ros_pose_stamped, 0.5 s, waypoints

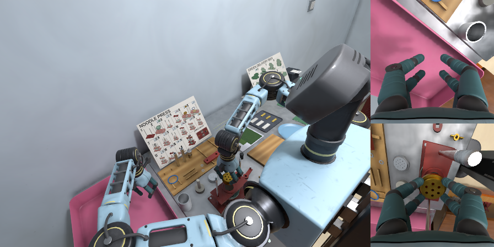R 305 50 153, 0 0 -100, -98 -22 0, 32, tips 19 -23 130, 19 25 131, -19 25 131, -19 -23 131. L 473 368 175, 0 0 -100, -82 -57 0, 29, tips 19 23 131, 19 -23 131, -19 -23 131, -19 23 131. Base. Camera -33 374 832, 71 -36 -61, -56 -81 -17
right_pose: {position: {x: 0.3047, y: 0.0499, z: 0.1528}, orientation: {x: 0.780, y: -0.626, z: 0.001, w: 0.001}}
right_gripper: {position: 0.0320}
right_thumb: {thumb_x: 0.0194, thumb_y: -0.0230, thumb_z: 0.1304}
right_index: {index_x: 0.0186, index_y: 0.0252, index_z: 0.1306}
right_middle: {middle_x: -0.0186, middle_y: 0.0247, middle_z: 0.1309}
right_ring: {ring_x: -0.0186, ring_y: -0.0233, ring_z: 0.1309}
left_pose: {position: {x: 0.4733, y: 0.3683, z: 0.1751}, orientation: {x: -0.886, y: 0.465, z: -0.001, w: 0.000}}
left_gripper: {position: 0.0290}
left_thumb: {thumb_x: 0.0189, thumb_y: 0.0227, thumb_z: 0.1312}
left_index: {index_x: 0.0186, index_y: -0.0225, index_z: 0.1311}
left_middle: {middle_x: -0.0186, middle_y: -0.0225, middle_z: 0.1310}
left_ring: {ring_x: -0.0186, ring_y: 0.0228, ring_z: 0.1307}
base: {forward: 0.0000, left: 0.0000, turn_left: 0.000}

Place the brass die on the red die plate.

right_pose: {position: {x: 0.2999, y: 0.0531, z: 0.1143}, orientation: {x: 0.780, y: -0.626, z: 0.000, w: -0.001}}
right_gripper: {position: 0.0171}
right_thumb: {thumb_x: 0.0184, thumb_y: -0.0050, thumb_z: 0.1235}
right_index: {index_x: 0.0186, index_y: -0.0028, index_z: 0.1195}
right_middle: {middle_x: -0.0186, middle_y: -0.0047, middle_z: 0.1193}
right_ring: {ring_x: -0.0186, ring_y: 0.0042, ring_z: 0.1194}
left_pose: {position: {x: 0.4732, y: 0.3680, z: 0.1752}, orientation: {x: -0.886, y: 0.465, z: -0.001, w: 0.001}}
left_gripper: {position: 0.0289}
left_middle: {middle_x: -0.0186, middle_y: -0.0221, middle_z: 0.1307}
base: {forward: 0.0001, left: -0.0001, turn_left: 0.000}
